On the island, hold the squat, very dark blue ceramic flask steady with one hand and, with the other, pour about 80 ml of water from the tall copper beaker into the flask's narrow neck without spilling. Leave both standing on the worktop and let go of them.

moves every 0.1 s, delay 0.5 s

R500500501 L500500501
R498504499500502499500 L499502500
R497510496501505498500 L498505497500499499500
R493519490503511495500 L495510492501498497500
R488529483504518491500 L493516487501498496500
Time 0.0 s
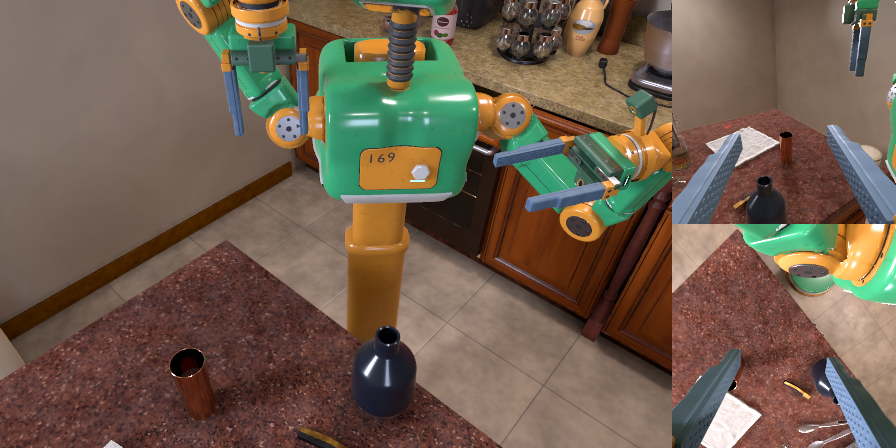C541 R477596414501600500600499503080e453563451 L556600389403507477476494597080e607642422

R484534478505522489500 L491520484501497496500
R481535475505525488500 L489522484502496495500
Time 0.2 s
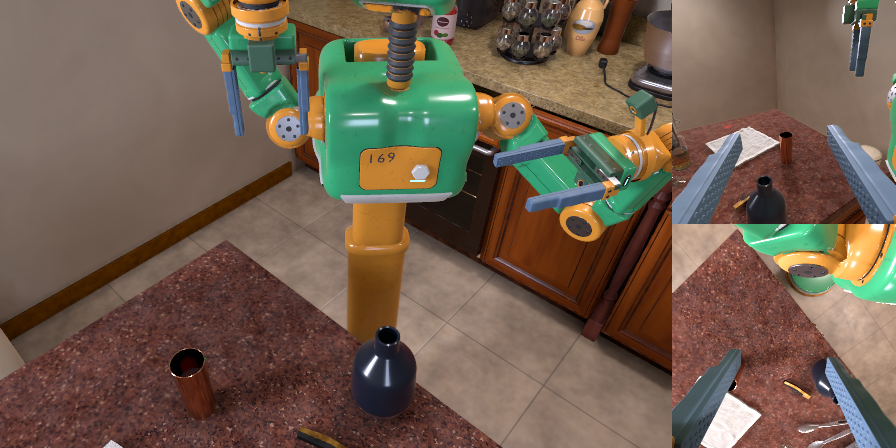C541 R477597413501600500600499502080e452563451 L556600389403507477476494597080e607642422

R478534476505526488500 L488522486502496494500
R477531477506526488500 L488523488502496493500
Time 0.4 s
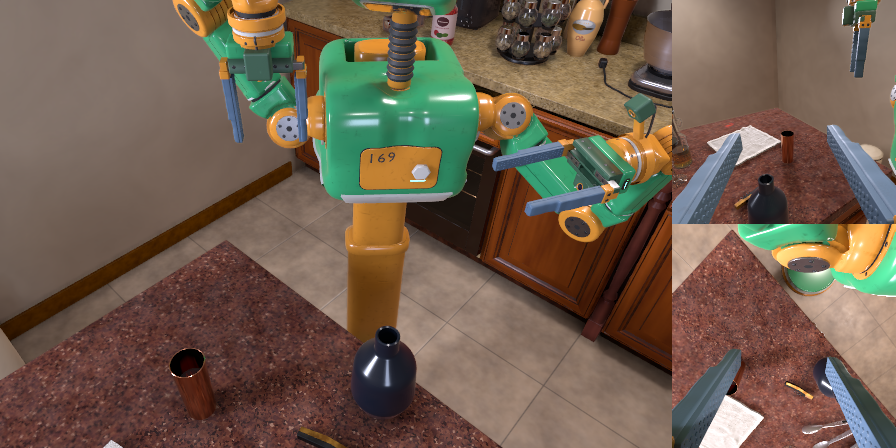C541 R476601411505600502600495494080e450564450 L556602387403509476475493597080e607642422

R477528477506527488500 L488523490502495493500
R476526477505527489500 L488524491502494493500
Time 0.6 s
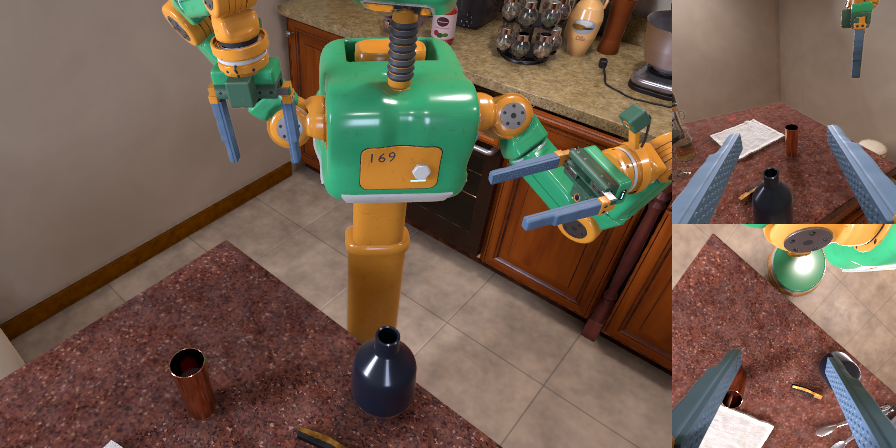C541 R472609406514599505597488477080e445568447 L554606383404512474473493596080e606644422

R475524477505527489500 L487524494503495492500
R475522478506527488500 L486523497503495492500
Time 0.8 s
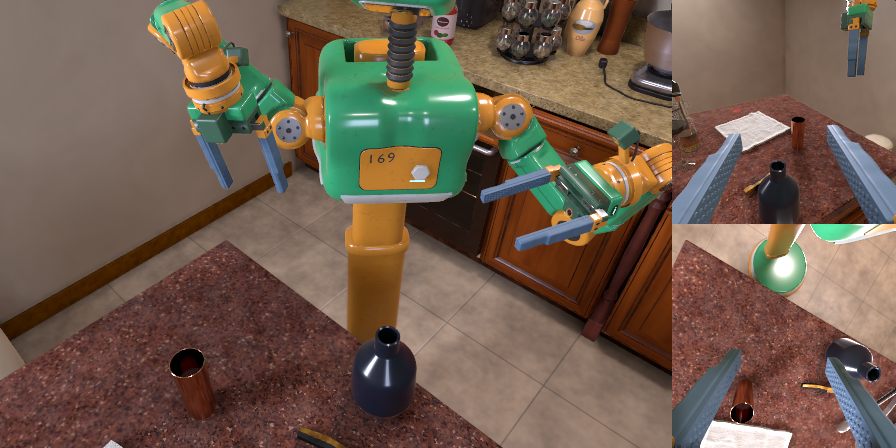C541 R467617400525597506588480458080e440573445 L551611380406517472470493595080e605645423

R476521479506527488500 L485522498503494492500
R478520479506528489500 L485520500503495492500e494504499
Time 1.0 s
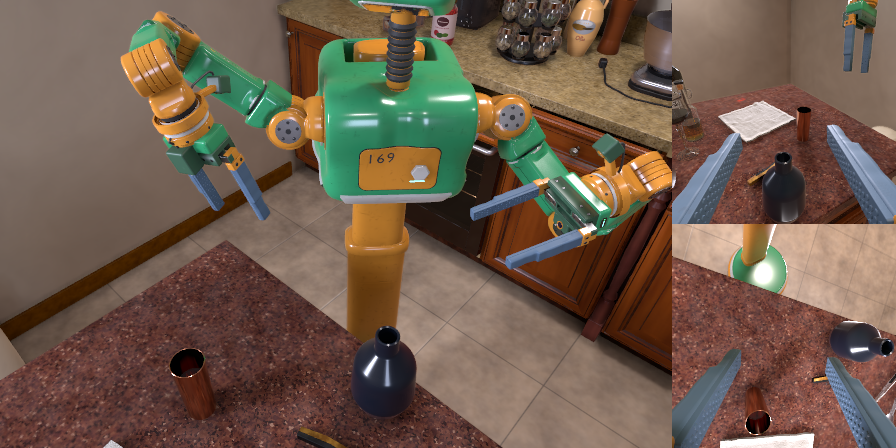C541 R462623395535593505576475440080e436578442 L548617377408522469466493594080e604646423

R480518480506528489500 L486518502503495492500
R481518481506527489500 L486518503503495492500
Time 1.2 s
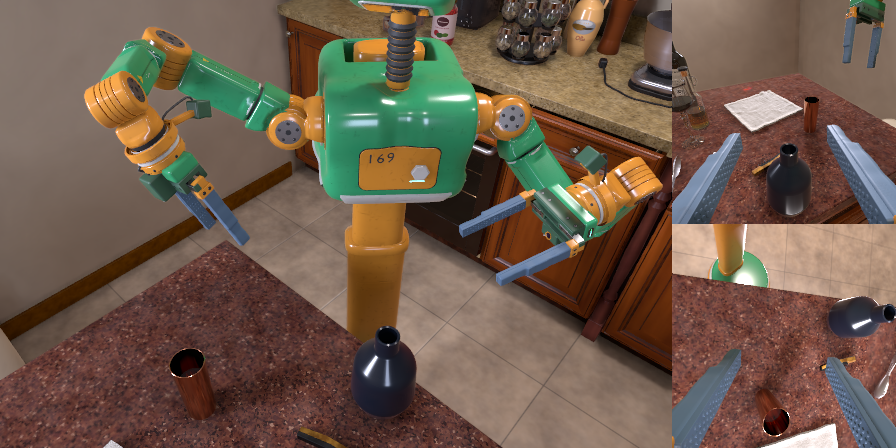C541 R456629390545590501559472425080e433582440 L545622375410528466462493592080e603648424

R483518482507527489500 L486517503502495492500
R486518482507527488500 L487516503502495492500
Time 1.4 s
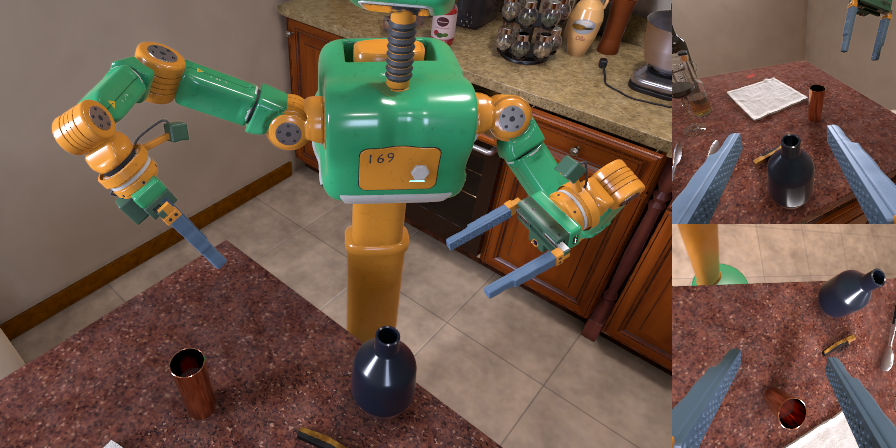C541 R451634386553585496540471413080e431587438 L541627374414534462458493590080e602648425

R490519483506527488500 L487515502503495492500
R493520484506528488500 L487515500503495492500
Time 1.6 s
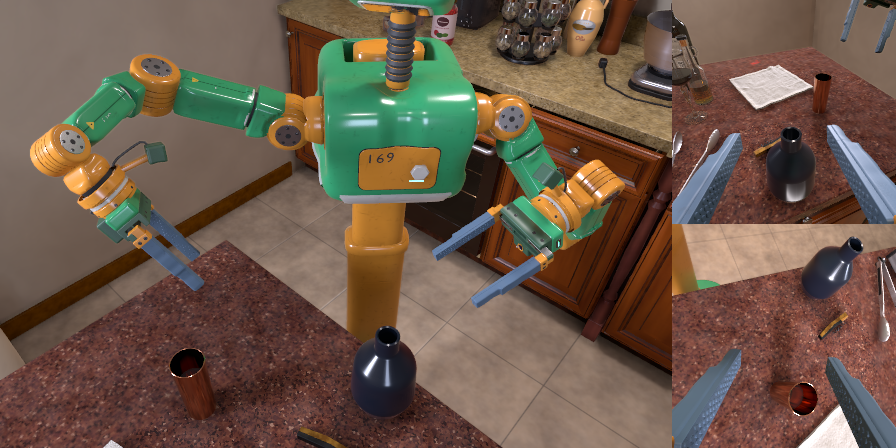C541 R446638381559580488518473405080e430590436 L538631374418540460454494588080e601649424

R497519486506526489500 L489513498502495493500
R502518489505522490500 L491511497502496494500
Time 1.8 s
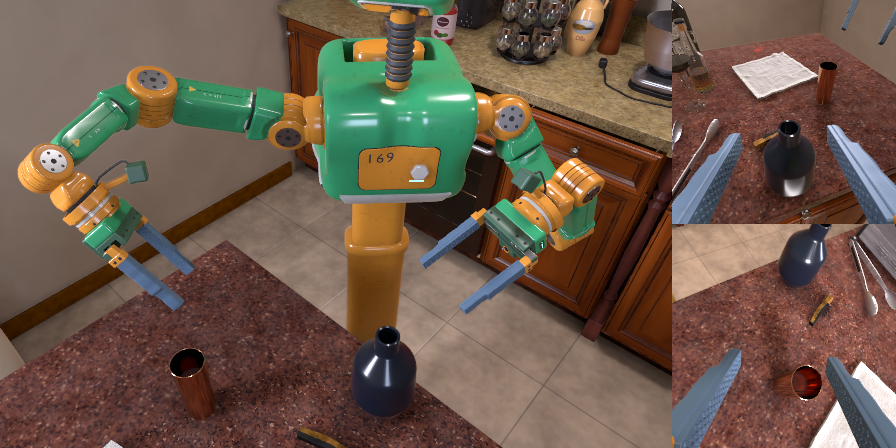C541 R442642377563575480496478403080e429594434 L534635375422546457450496586080e600649423

R504514492504517493500 L493508497502497495500
R504509496503511496500 L496506498501498497500
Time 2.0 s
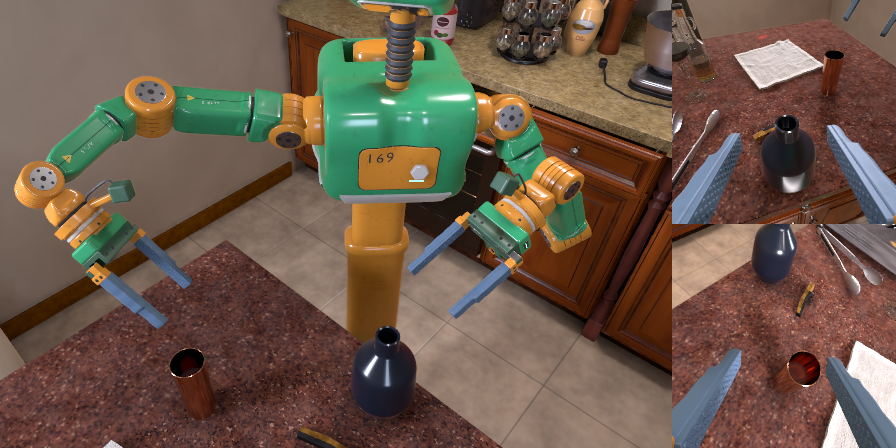C541 R439647373565570471474484405080e428598434 L531638375427551455446497584080e598649421

R503504499501506498500 L499503500500499499500
hold
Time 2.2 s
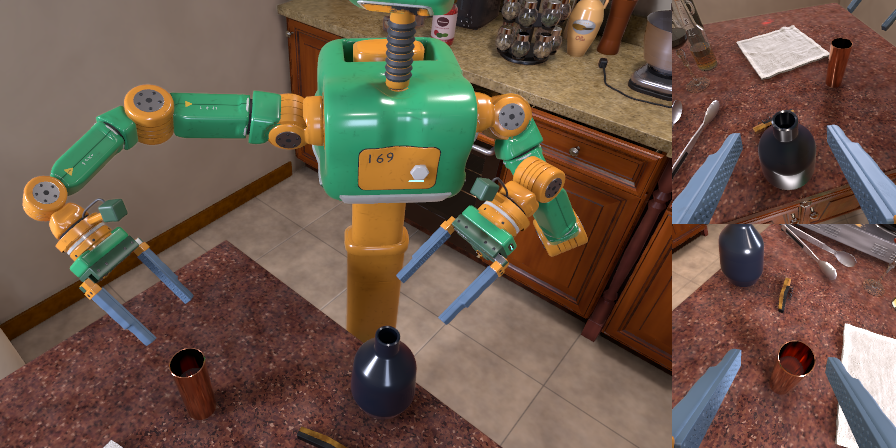C541 R438652370564566461455492411080e427602436 L528641374432556453442499582080e596649418

hold
hold
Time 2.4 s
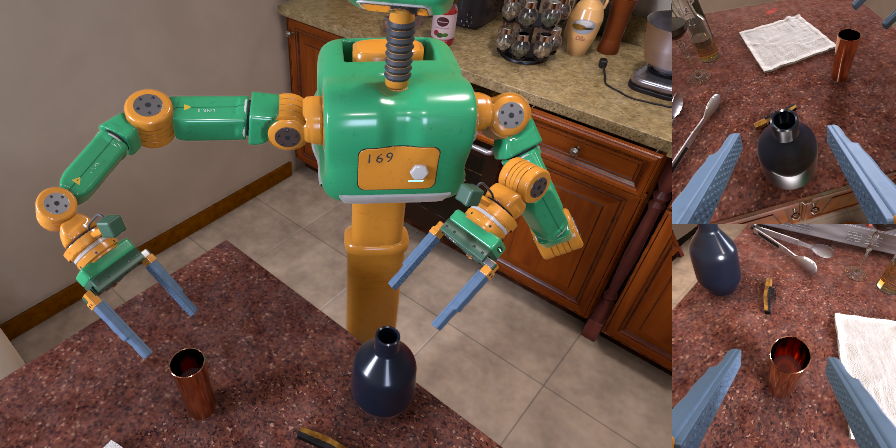C541 R439655368563563454443498418080e426603438 L526643373435559452440500580080e593648416

hold
R501500502
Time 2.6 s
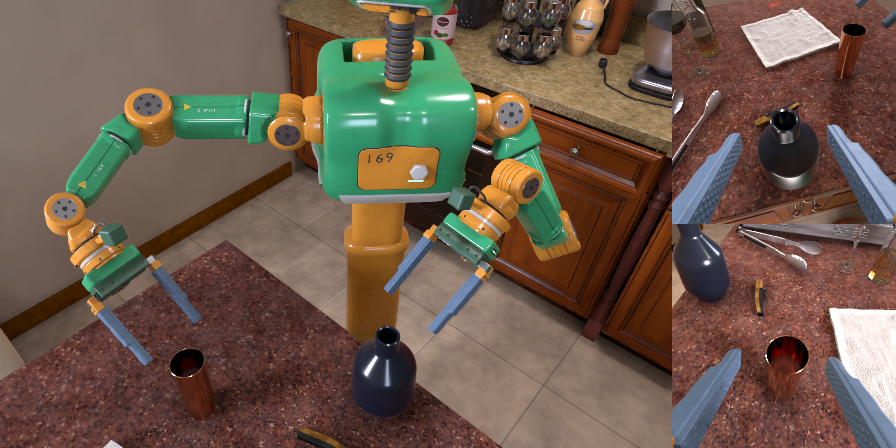C541 R439656367562563452438500421080e426603439 L526644372436560452440500580080e592648415

hold
L502500502
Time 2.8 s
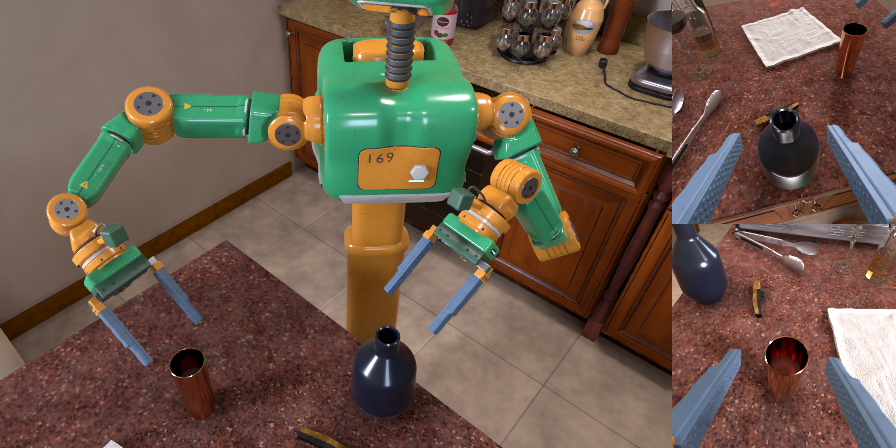C541 R439656367561562452438500421080e427603439 L526644373436560452440500580080e592648415

hold
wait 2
R502504500 L500502499
